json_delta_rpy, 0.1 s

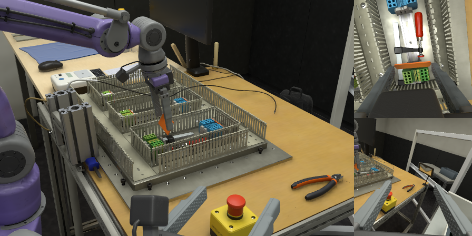R 487 -63 297, 23 97 -7, 96 -22 17, 80. L 236 446 124, 11 14 -98, 63 -77 -3, 69. Camera 520 -428 593, -24 86 -45, 96 27 0

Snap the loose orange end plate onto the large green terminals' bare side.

{"left": {"position": {"x": -0.3, "y": -0.4, "z": -1.9}, "rotation": {"roll": -0.1, "pitch": -0.4, "yaw": 0.8}, "grip": 0.83}}
